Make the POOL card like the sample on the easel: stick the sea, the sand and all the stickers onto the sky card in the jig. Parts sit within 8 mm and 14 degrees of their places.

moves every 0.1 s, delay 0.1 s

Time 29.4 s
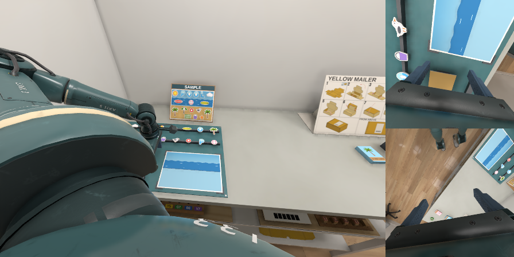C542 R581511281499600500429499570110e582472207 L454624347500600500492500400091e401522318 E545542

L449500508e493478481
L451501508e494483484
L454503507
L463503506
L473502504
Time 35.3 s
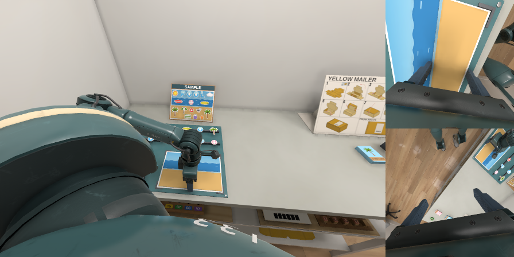C542 R581511281499600500429499570110e582471207 L497633324500600500492500400082e426560337 E545542

L500495500
L500492500500500500480
L500494500
hold
hold
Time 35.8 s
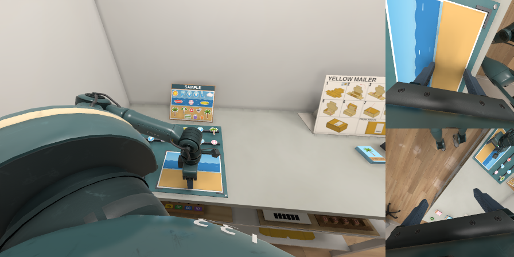C542 R581511281499600500429499570110e582471207 L497631324500600500492500400062e426559337 E545542

hold
L500504500
L500508500
L500509500
L500506500
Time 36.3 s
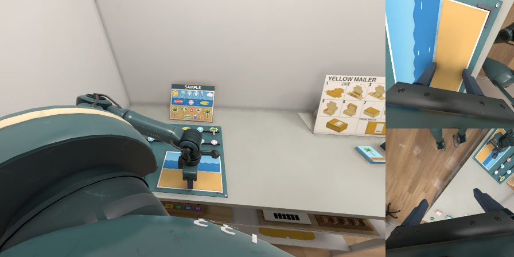C542 R581511281499600500429499570110e582471207 L497634324500600500492500400062e426560337 E545542

hold
L500503500
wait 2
L500496500
L499488502500500500489
L495480509
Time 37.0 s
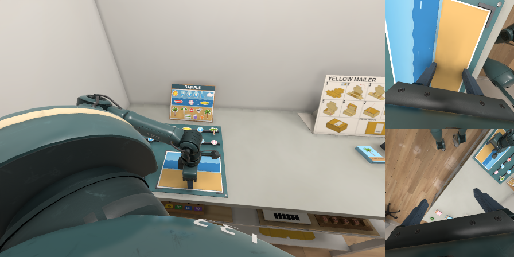C542 R581511281499600500429499570110e582471207 L497632324500600500492500400061e425559337 E545542

L489478518
L483484531
L478492540
L475498545
L474500545
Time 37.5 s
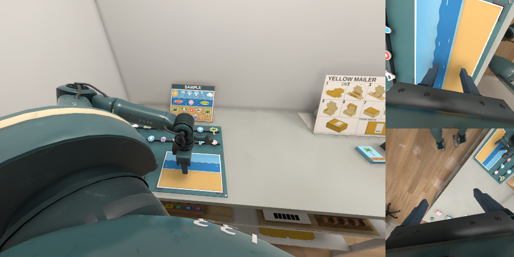C542 R581511281499600500429499570110e582471207 L489625338500600500492500400051e417547334 E545542

L475500545
L475500545
L475500545
L474500545
L475500545
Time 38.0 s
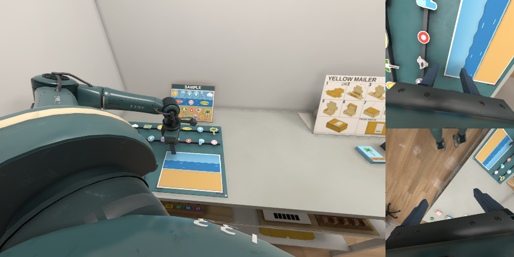C542 R581511281499600500429499570110e582471207 L476625362500600500493500400051e413542332 E545542

L475500545
L475501545
L475501545
L476501543
L478502540
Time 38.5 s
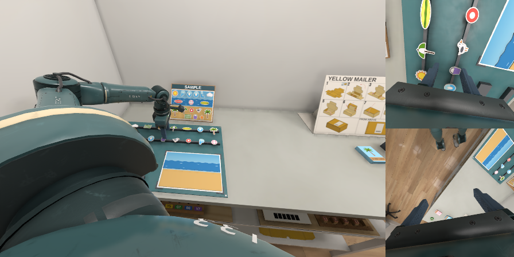C542 R581511281499600500429499570110e582471207 L463625383500600500493500400051e414544333 E545542

L482503532
L487503523
L492502514e506501504
L495501508
hold
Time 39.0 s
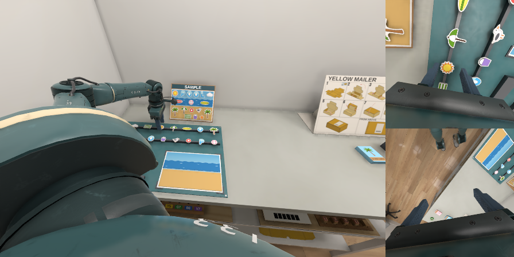C542 R581510281499600500429499570110e582471207 L455626398500600500492500400051e420548336 E545542

hold
hold
hold
L499507501
L498513501
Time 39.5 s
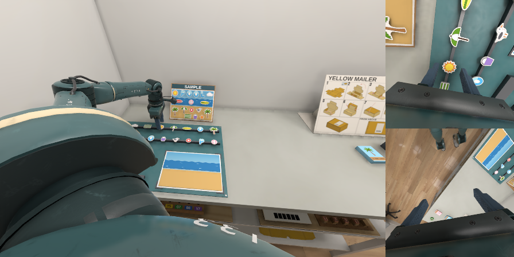C542 R581510281499600500429499570110e582471207 L454626399500600500492500400051e420548336 E545542

L498512500
L499507500
hold
hold
L500500500500500500483
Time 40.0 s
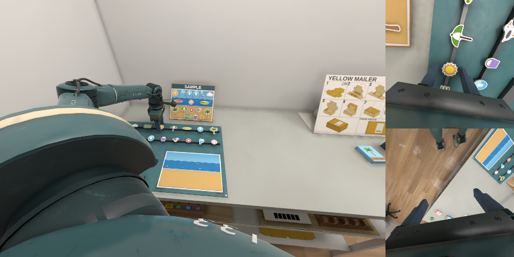C542 R581510281499600500429499570110e582471207 L454630399500600500492500400051e421549337 E545542

hold
hold
hold
L500499500
L500493500
L501486498500500500497
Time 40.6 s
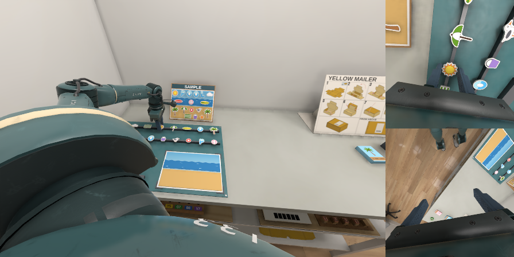C542 R581510281499600500429499570110e582471207 L454630399500600500492500400036e420549336 E545542

L505484488
L510489476
L514494465
L516498459
L517500456
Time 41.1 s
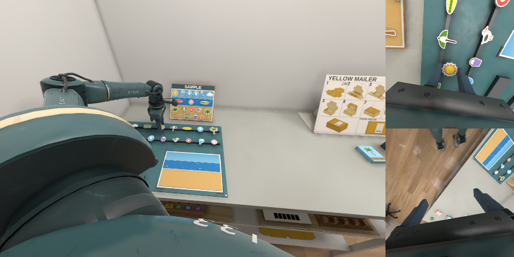C542 R581510281499600500429499570110e582471207 L458624390500600500492500400036e415544334 E545542

L517500456
L518501457
L518503457
L516507460
L514510464
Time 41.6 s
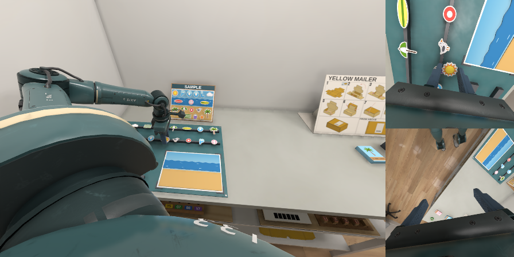C542 R581510281499600500429499570110e582471207 L467625367500600501492501400036e410539330 E545542

L512511471
L509511478
L505511488
L502511495
L500509499
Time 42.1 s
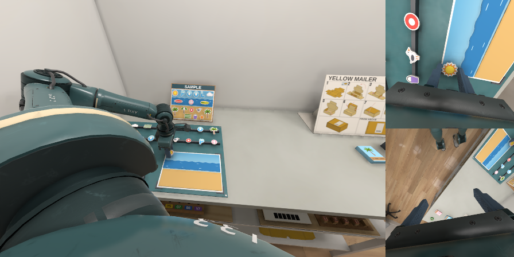C542 R581510281499600500429499570110e582471207 L472630354500600500492500400036e411540330 E545542

L500505501
L500502501
hold
hold
hold
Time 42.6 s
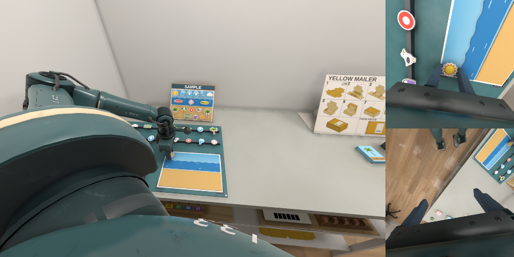C542 R581510281499600500429499570110e582471207 L472633354500600500492500400036e411541331 E545542

L500500500500500500504
hold
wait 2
L500497500
L500492500
L500491500500500499482
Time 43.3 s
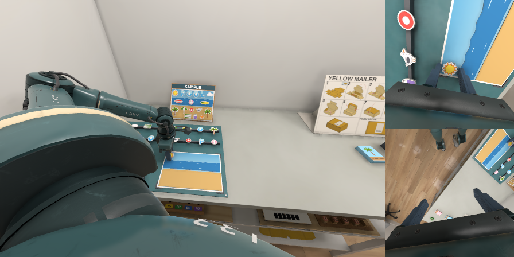C542 R581510281499600500429499570110e582471207 L472632354500600500492500400040e411541331 E545542

L500495500
hold
hold
hold
hold
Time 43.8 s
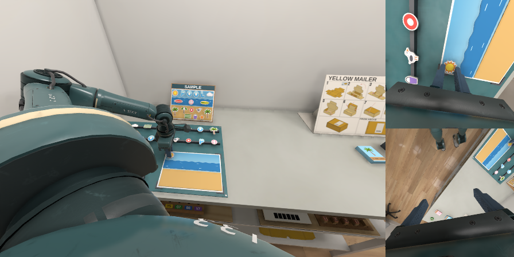C542 R581510281499600500429499570110e582471207 L472630354501600500492500400022e410540330 E545542

L500502500
L500507500
L500509500
L500507500
L500504500
hold
